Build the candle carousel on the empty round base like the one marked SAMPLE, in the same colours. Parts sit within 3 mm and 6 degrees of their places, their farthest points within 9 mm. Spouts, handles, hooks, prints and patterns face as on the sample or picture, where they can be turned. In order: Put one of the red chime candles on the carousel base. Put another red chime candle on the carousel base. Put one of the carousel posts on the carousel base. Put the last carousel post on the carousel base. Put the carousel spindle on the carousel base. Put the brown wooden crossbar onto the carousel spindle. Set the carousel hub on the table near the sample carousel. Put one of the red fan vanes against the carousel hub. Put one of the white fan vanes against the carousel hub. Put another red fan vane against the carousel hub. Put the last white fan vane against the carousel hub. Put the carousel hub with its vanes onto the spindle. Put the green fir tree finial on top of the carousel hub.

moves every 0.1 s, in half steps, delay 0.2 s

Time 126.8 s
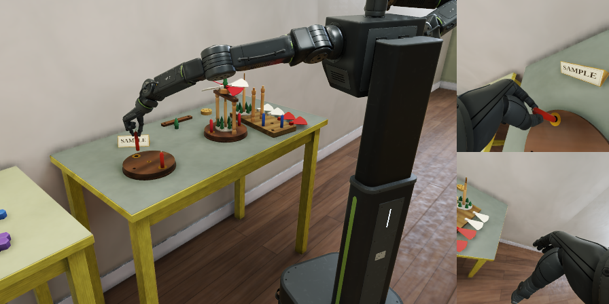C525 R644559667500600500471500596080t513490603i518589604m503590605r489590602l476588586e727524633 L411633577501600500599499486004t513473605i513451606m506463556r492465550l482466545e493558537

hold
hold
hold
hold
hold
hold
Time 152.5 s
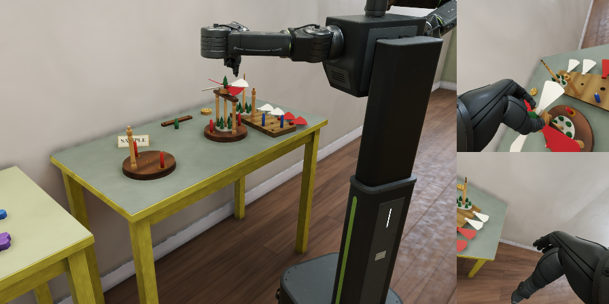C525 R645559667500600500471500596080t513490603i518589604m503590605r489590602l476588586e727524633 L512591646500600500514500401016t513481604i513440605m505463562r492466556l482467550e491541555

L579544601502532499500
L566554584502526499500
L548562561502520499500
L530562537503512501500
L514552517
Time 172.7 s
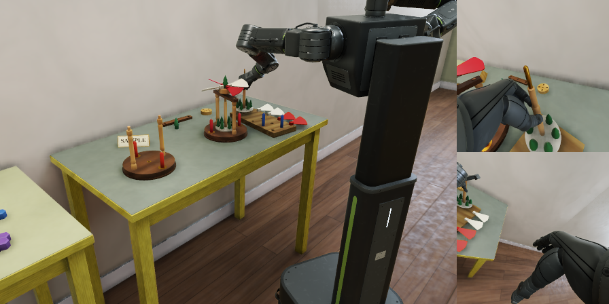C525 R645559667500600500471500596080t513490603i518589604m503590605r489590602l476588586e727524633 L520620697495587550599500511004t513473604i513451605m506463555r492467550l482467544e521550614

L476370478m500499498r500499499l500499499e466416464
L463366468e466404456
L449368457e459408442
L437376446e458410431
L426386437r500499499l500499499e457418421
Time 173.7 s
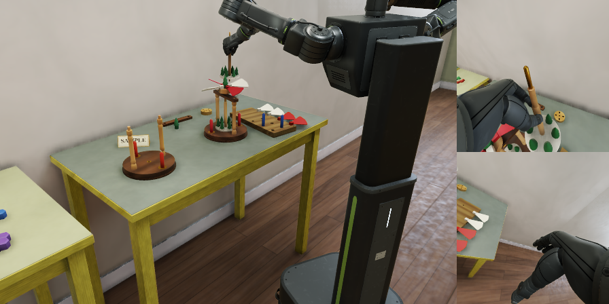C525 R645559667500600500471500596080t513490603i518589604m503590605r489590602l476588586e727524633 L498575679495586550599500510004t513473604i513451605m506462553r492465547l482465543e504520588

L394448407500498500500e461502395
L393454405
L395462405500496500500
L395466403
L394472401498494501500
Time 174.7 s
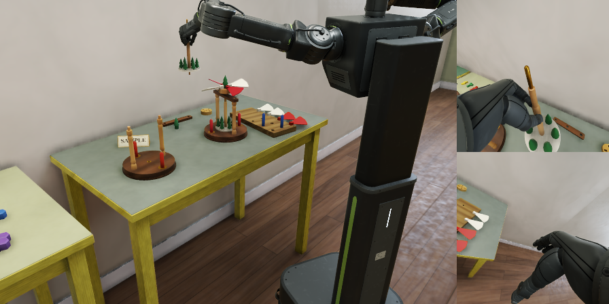C525 R645559667500600500471500596080t513490603i518589604m503590605r489590602l476588586e727524633 L455560641493587549599500515004t513473604i513451605m506462553r491465547l482465542e493529548

L401496390500486500500
L407500388500484500500
L408504386498482501500
L413510382499478503500
L420514378499474503500
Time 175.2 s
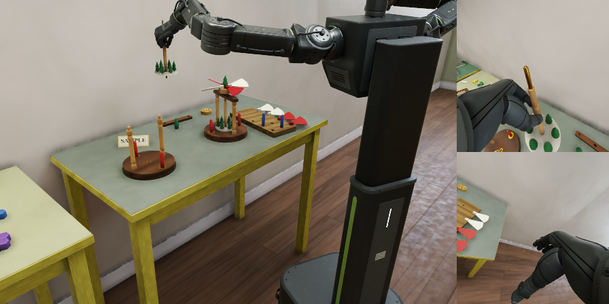C525 R645559667500600500471500596080t513490603i518589604m503590605r489590602l476588586e727524633 L434559619488587548597500525004t513473604i513451605m506462553r491465547l482465542e493538535

L429520373501470502500
L443524369500466500500
L459530368500460500500
L480538368500454500500
L500552377498452501500e526536442
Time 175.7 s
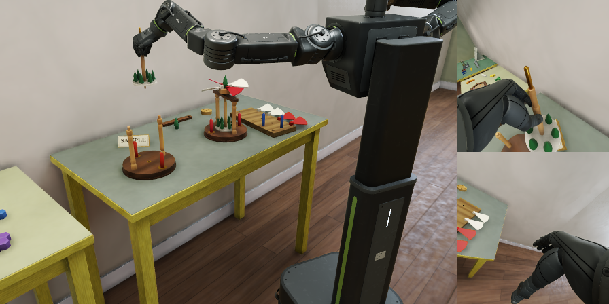C525 R645559667500600500471500596080t513490603i518589604m503590605r489590602l476588586e727524633 L420563594478587545590500544004t513473604i513451605m506462553r491465547l482465542e496547526

L517570386498450501500e531518436
L529588403498454501500e532498436
L534606420499460503500t502490497r500499500e530486442
L534620439501470502500e520484462
L528632456500478500500
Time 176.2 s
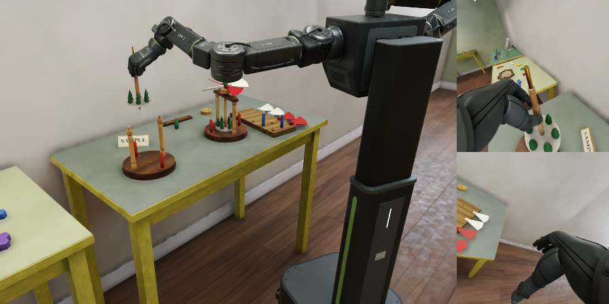C525 R645559667500600500471500596080t513490603i518589604m503590605r489590602l476588586e727523633 L421579572465587535571500570004t513473604i513451605m506462553r491464547l482465542e501551514

L522638470499484498500
L519640480499488498500
L512630486
L510614491500496500500
L506590492
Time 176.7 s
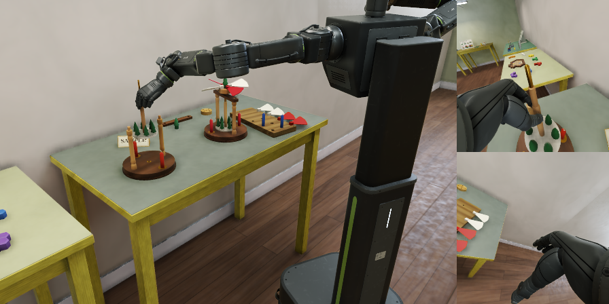C525 R645559667500600500471500596080t513490603i518589604m503590605r489590602l476588586e727523633 L425606565461587531562500578004t513473604i513451605m506462553r491464547l482465542e502549513

L507564496
L505540496
hold
hold
hold
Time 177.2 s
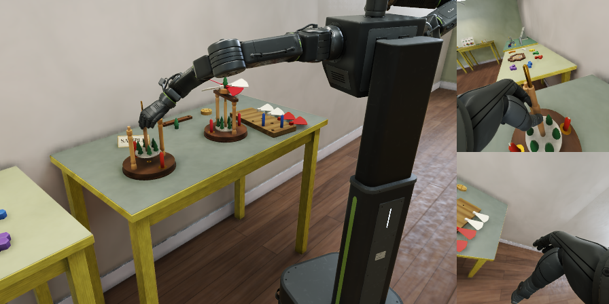C525 R645559667500600500471500596080t513490603i518589604m503590605r489590602l476588586e727524633 L426620565460587531562501579004t514473604i513451605m506462553r491464547l482465542e500549517

hold
hold
hold
L504498501
hold
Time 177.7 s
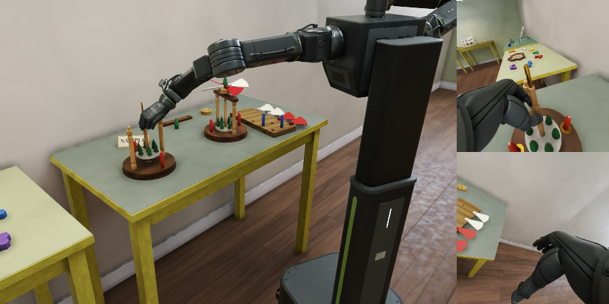C525 R645559667500600500471500596080t513490603i518589604m503590605r489590602l476588586e727523633 L426620565460587530562501579004t514473604i513451605m506462553r491464547l482465542e500549517

L504496501
hold
hold
hold
L503502497
L503504495
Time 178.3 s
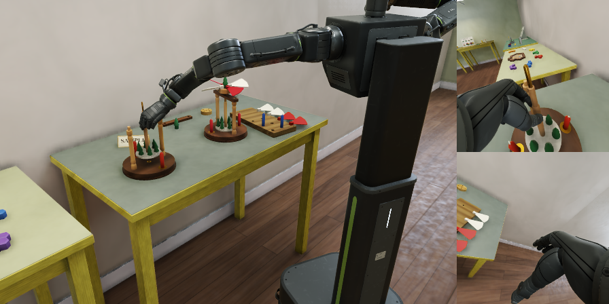C525 R645559667500600500471500596080t513490603i518589604m503590605r489590602l476588586e727523633 L426620565460587530562501579004t514473604i513451605m506462553r491464547l482465542e500549517

L503506495
L503504495
hold
hold
hold
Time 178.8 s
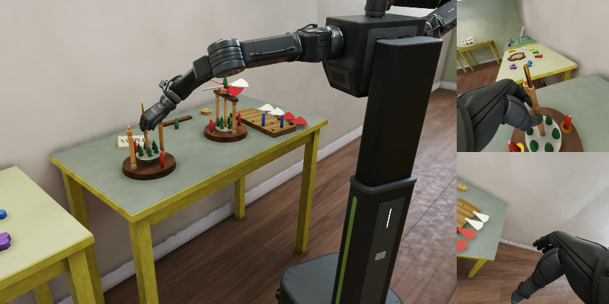C525 R645559667500600500471500596080t513490603i518589604m503590605r489590602l476588586e727523633 L426621564460587531562501579004t514473604i513451605m506462553r491464547l482465542e500549517

L502502499
L501504497
L501508497
L501510497
L504512499
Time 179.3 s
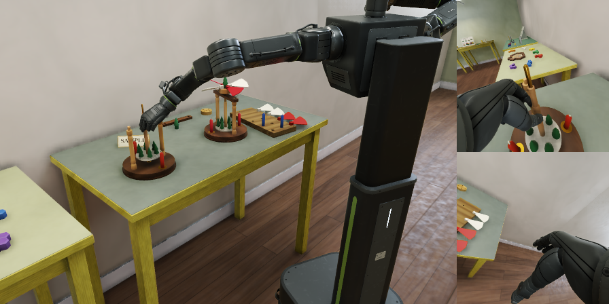C525 R645559667500600500471500596080t513490603i518589604m503590605r489590602l476588586e727523633 L426622564460587530562501579004t514473604i513451605m506462553r491464547l482465542e499549518

L504514499
hold
hold
hold
hold
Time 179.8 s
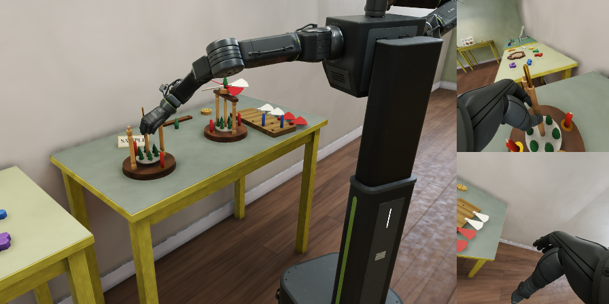C525 R645559667500600500471500596080t513490603i518589604m503590605r489590602l476588586e727523633 L426625564460587530562501579004t514473604i513451605m506462553r491464547l482465542e499549519

L502500499
L503502501498502501500
L505506503496504501500
L505510503497506503500t500493498i501506498
L504514501t500498499i500502499
L504514499t500501500i500499500
L503510497500500500500t500501500i500499500
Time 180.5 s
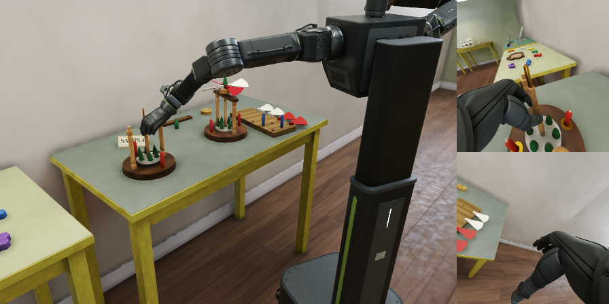C525 R645559667500600500471500596080t513490603i518589604m503590605r489590602l476588586e727523633 L426626565460587530563502577004t513473604i513451605m506462553r491464547l482465542e498549520

Lt501502500i500498500
Lt500502500
Lt500506500i500493500m500500501r500501501l500500501
Lt499504500m500503503l501502502
L502498499m500501503r500502505l500501503
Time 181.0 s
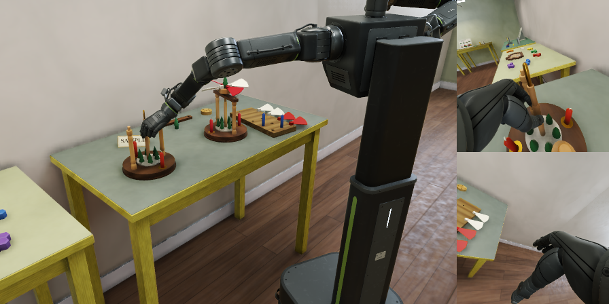C525 R645559667500600500471500596080t513490603i518589604m503590605r489590602l476588586e727523633 L426628565460587530564502577009t514476604i513448605m506462552r491464547l482465542e498549521

Lm500501507r500501503l501502503
Lt500501500m500499506r500501506l500501504
Lm500500505
Ll500500503
L507496496
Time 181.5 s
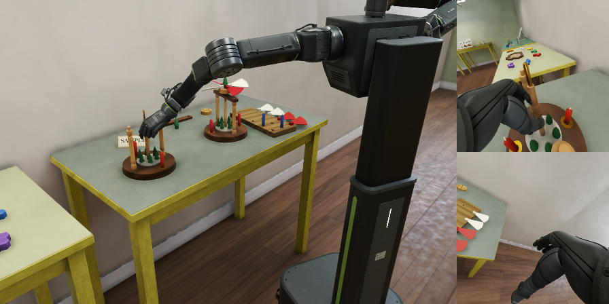C525 R645559667500600500471500596080t513490603i518589604m503590605r489590602l476588586e727523633 L426628565460587530564502577014t513480604i513442605m506463560r491466553l482467547e498549521

L517492486m499500501r500500501
L526486477
L533480471m500500501e524500455
L539470477497504499500e528502449
L542454493494512494500
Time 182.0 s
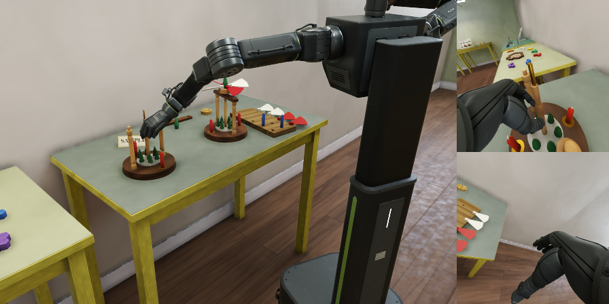C525 R645559667500600500471500596080t513490603i518589604m503590605r489590602l476588586e727523633 L429627563460587530564503577015t513480604i513442605m505464562r491466555l482467550e500549517

L549440510490520488500
L561434527485528484500
L566438544481534481500
L567448561476538478500
L560462578475538479500
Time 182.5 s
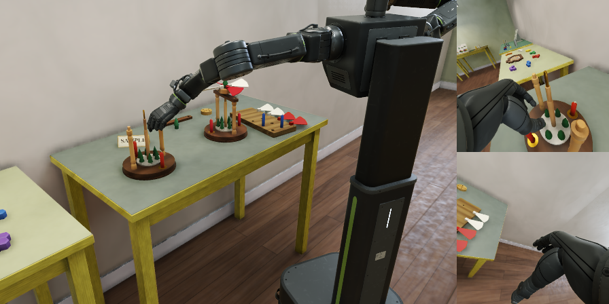C525 R645559667500600500471500596080t513490603i518589604m503590605r489590602l476588586e727523633 L438617563469591528572503569015t513480604i513442605m505464563r491466555l482467550e505548508

L548478596475540479500
L532492611473540481500
L517504622474542483500
L503514625475542487500
L493520626477542488500
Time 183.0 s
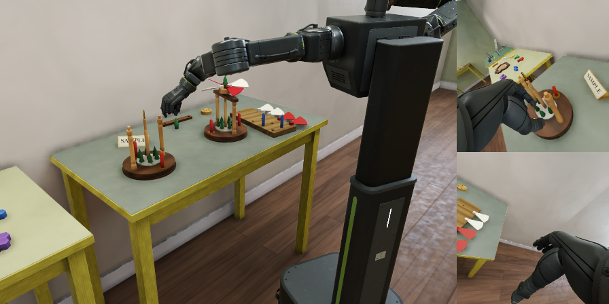C525 R645559667500600500471500596080t513490603i518589604m503590605r489590602l476588586e727523633 L449612581489598517588502547015t513480604i513442605m505464563r491466555l482467550e499547518

L487522615481540491500
L487520600484536495500
L487516579487530498500
L490512557491522499500
L494506535496514499500
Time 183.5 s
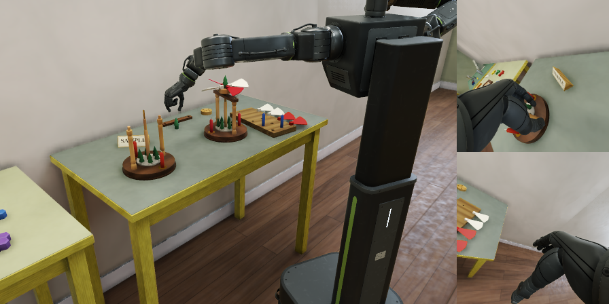C525 R645559667500600500471500596080t513490603i518589604m503590605r489590602l476588586e727524633 L447616604499600503598500521015t513480604i513442605m505464563r491466555l482467550e492549539

hold
hold
hold
L502498499
hold
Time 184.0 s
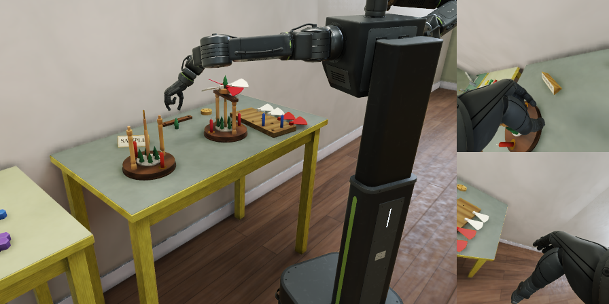C525 R645559667500600500471500596080t513490603i518589604m503590605r489590602l476588586e727524633 L446617610500600500599500513015t513480604i513442605m505464563r491466555l482467550e492550543

hold
B501506496
B503517490
B506530482
B509540475
L488508495 B511549470
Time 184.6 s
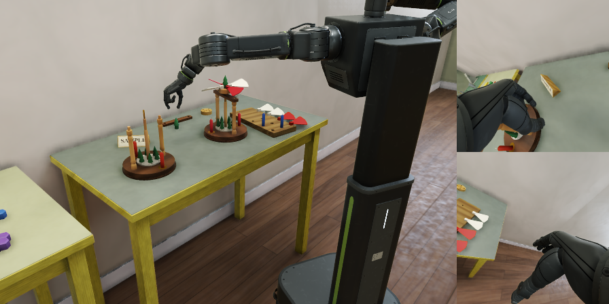C525 R643559665499600500473500596080t513490603i518589604m503590605r489590602l476588586e723523629 L443616614499600500599501510015t513480604i513442605m505464563r491466555l482467550e485550546

B512555467
B512558465
B512557465
B512554466
B511549470
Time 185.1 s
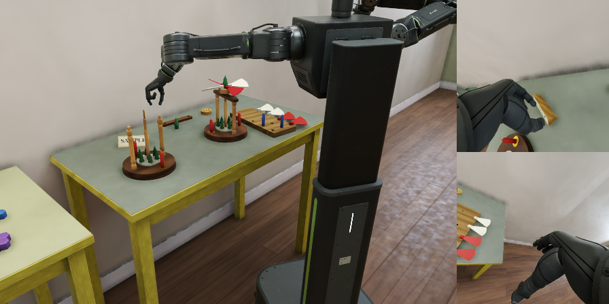C525 R625559657500600500485500599080t513490603i518589604m503590605r489590602l476588586e702524611 L420618631500600500600500498015t513480604i513442605m505464563r491466555l482467550e455550558

B509541475
B506531481
B504519488
B501508495
hold
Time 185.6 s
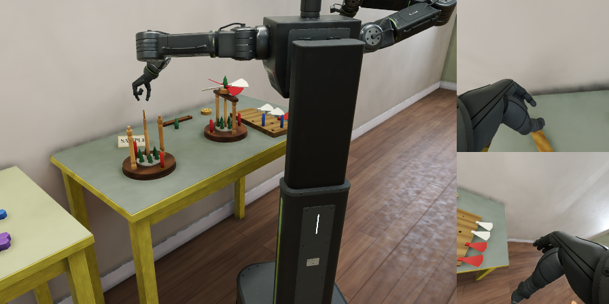C525 R613559653500600500494500600080t513490603i518589604m503590605r489590602l476588586e687524601 L406618644501600500599500490015t513480604i513442605m505464563r491466555l482467550e436550569

hold
hold
hold
hold
hold
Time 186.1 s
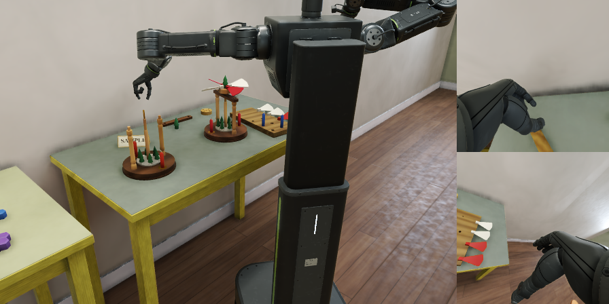C525 R614559653500600500494500600080t513490603i518589604m503590605r489590602l476588586e686523601 L408617644500600500599500490015t513480604i513442605m505464563r491466555l482467550e436550569

hold
hold
hold
hold
hold
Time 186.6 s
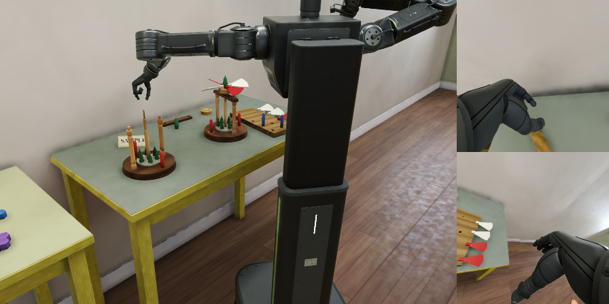C525 R614559653500600500494500600080t513490603i518589604m503590605r489590602l476588586e686524601 L407617644500600500599500490015t513480604i513442605m505464563r491466555l482467550e436550569

Li499499500
Lt500504501i500494501m499500504
Lt499513502i502485502m499497519
Lt500523500i504477500m498479536
Lt500525498i504479498m498451536
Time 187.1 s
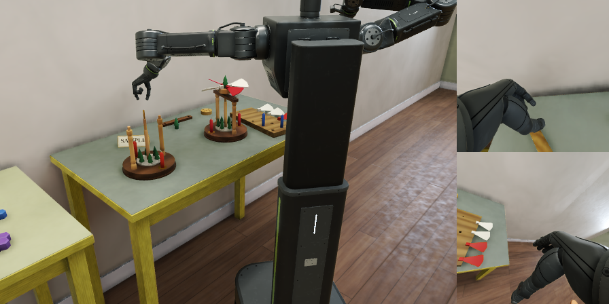C525 R614559653500600500494500600080t513490603i518589604m503590605r489590602l476588586e686524601 L407618644500600500599500490023t513485605i513434607m505464570r491466555l482467550e436550569

Lt500518497i505485497m501456521
Lm502468505
hold
hold
hold
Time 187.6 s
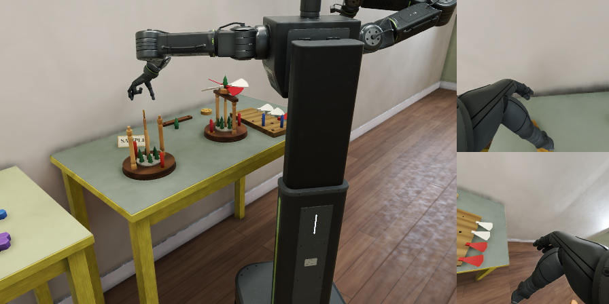C525 R614559653500600500494500600080t513490603i518589604m503590605r489590602l476588586e686524601 L407618644500600500599500490081t512510603i520412604m505412606r491466555l482467550e436550569

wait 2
L513500507500506500500t500491501i500507501m500504500
L525502520500512500500t500485502i500513501m500509500
L546508540500524500500t500484501i500514501m500512500
L564514560500534500500t500488500i500512500m500512500
L580522576500542500500t500496500i500505500m500512500
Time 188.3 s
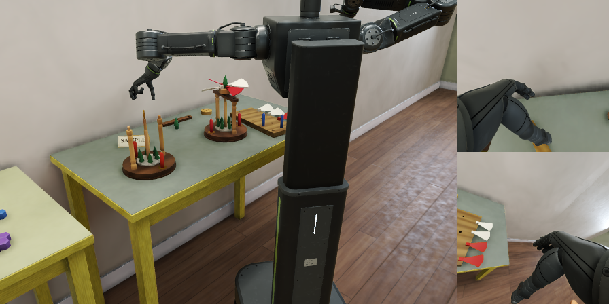C525 R614559653500600500494500600080t513490603i518589604m503590605r489590602l476588586e686524601 L410618647500600500599500484063t512497605i520424605m505420605r491466555l482467550e436550570

L585528587500546500500t500497500i500504500m500505500
L586540597500550500500t500499500i501500500
L581550600502550499500t501494500i500502500m500500499r500500499
L572560599502550499500t500499500m500502500r501500500e532524582
L562564594502550499500t500497500i500502500m500503500r500500499
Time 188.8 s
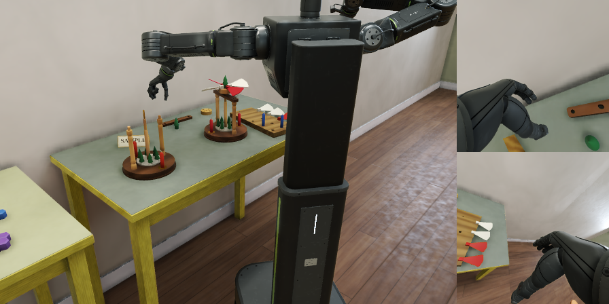C525 R614559653500600500494500600080t513490603i518589604m503590605r489590602l476588586e686524601 L426625665500600500589500454048t513490605i520430605m505429605r491466555l482467550e439553583

L551570583500548500500t500501500i500501500r500500501
L540574569500542500500
L528580550502532499500
L518580532503522501500
L511568515503512501500
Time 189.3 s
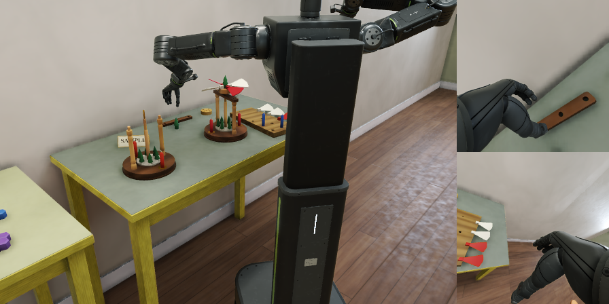C525 R614559653500600500494500600080t513490603i518589604m503590605r489590602l476588586e686524601 L436639681500600499570499429045t513489605i520432605m505432605r492466556l482467550e447560597

L504550505
L502528499
hold
hold
hold
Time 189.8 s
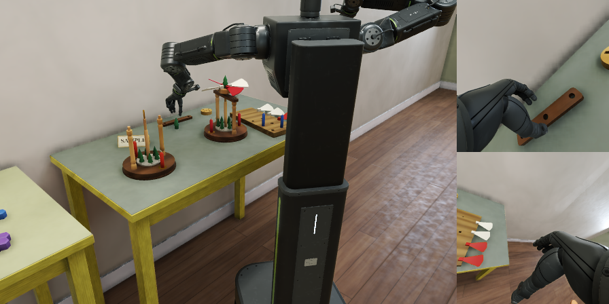C525 R614559653500600500494500600080t513490603i518589604m503590605r489590602l476588586e686524601 L437649684500600500567500425045t513489605i520432605m505432605r492466556l482467550e450566601

hold
hold
hold
L499498496
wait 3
L501514497500502500500
L501526497t500498500i500503500m500503500
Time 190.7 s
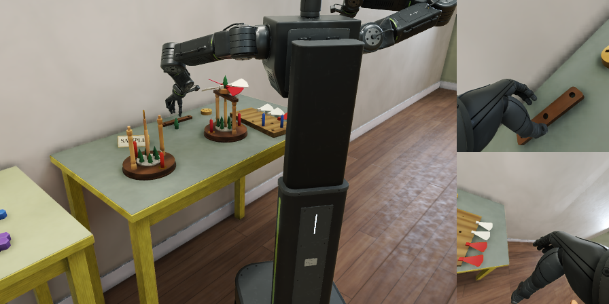C525 R614559653500600500494500600080t513490603i518589604m503590605r489590602l476588586e686524601 L437649683500600500567500425045t513489605i520432605m505432605r492466556l482467550e450566601

L503538497i500501500m500501500r500500499
L501540497t500493500i500503500m500503500r500500498l501500499e520520517
L501536497t500496500i500505500m500504500r500500499l501500501
L501526497t500496500i500505500m500505500r500500501
L501514497t500496500i500505500m500505500r500500501l500500501
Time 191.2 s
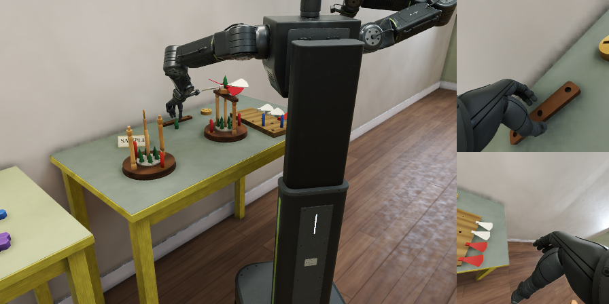C525 R614559653500600500494500600080t513490603i518589604m503590605r489590602l476588586e686524601 L437656683500600500566500425037t513485605i520435606m505435605r492466555l482467549e453569603

Lt500496500i500506500m500505500
Lt500496500i500506500m500505500
Lt500496500i500506500m500505500
Lt499500500i500501500m500505500
Lt500496499i500502499m500501499
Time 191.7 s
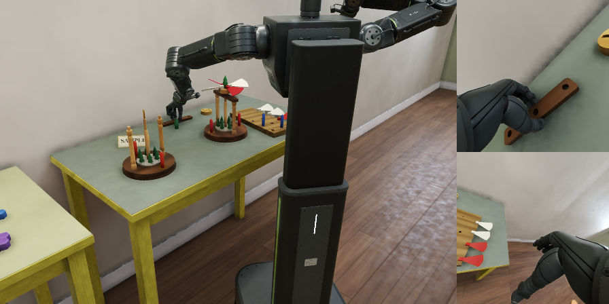C525 R614559653500600500494500600080t513490603i518589604m503590605r489590602l476588586e686524601 L437658683500600500566500425026t513481605i520443606m505442605r492466556l482467550e454570604

Lt501490498i499504499m500502499r500500498l500500499
Lt501485496i499507498m500504498l501500498
Lt501485496m500506498r500500497
Li499508498m500507498l501500498
L499492498r500500498l500500498
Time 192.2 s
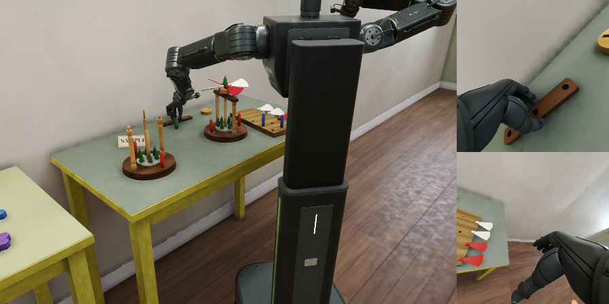C525 R614559653500600500494500600080t513490603i518589604m503590605r489590602l476588586e686524601 L437658683500600500566500425023t513479604i520443605m505443605r492466553l483467548e454570604

L499478498r500500498l500500498
L507456502500504500500r500500498l500500498
L519432509500508500500
L540412521500516500500r500500498l500499498
L558400530500522500500
L573396540500528500500e492448509
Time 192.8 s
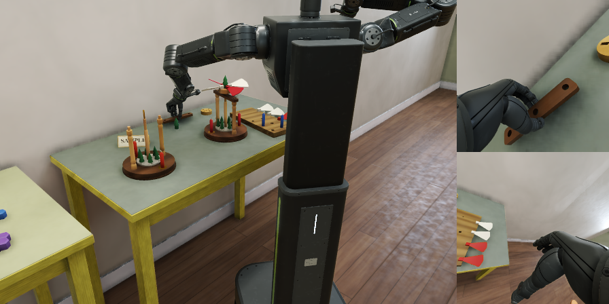C525 R614559653500600500494500600080t513490603i518589604m503590605r489590602l476588586e686524601 L439651684500600500564500423023t513479604i520443605m505443605r492467550l482467546e451566602

L581396544499532498500r500499498l500499499e499450517
L585400545499534498500e505452522
L589402544499536498500
L596406539500538500500
L602410533500540500500r499499499l500499499
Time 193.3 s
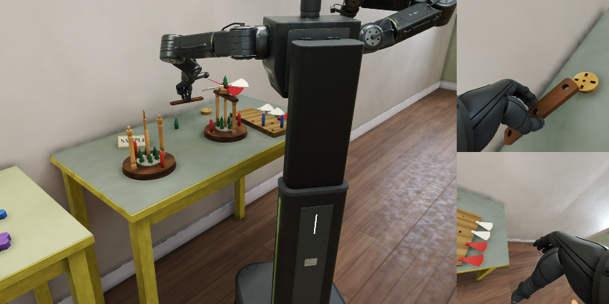C525 R614559653500600500494500600080t513490603i518589604m503590605r489590602l476588586e686524601 L454631693500600500547500412023t513479604i520443605m505443605r492466548l482466544e450556604

L607416528500540500500
L610424523502540499500e520466530
L602434519499538498500e521468529
L590444514499532498500
L572456509500526500500
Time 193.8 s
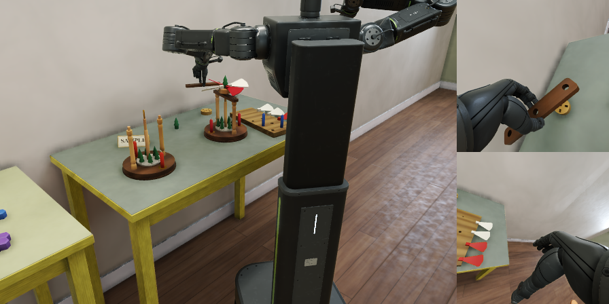C525 R614559653500600500494500600080t513490603i518589604m503590605r489590602l476588586e686523601 L474614700500600500522500402023t513479604i520443605m505443605r491465547l482465543e453549609

L552470505500518500500
L534480500502512499500
hold
hold
L501498497
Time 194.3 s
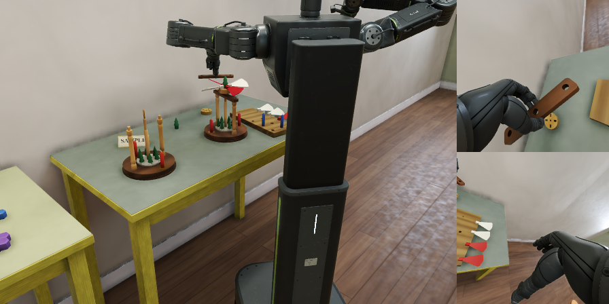C525 R614559653500600500494500600080t513490603i518589604m503590605r489590602l476588586e686523601 L487607702500600500507500400023t513479604i520443605m505443605r491465547l482465543e455546612

hold
hold
B500500502
B500500508
B500500518
B500500528
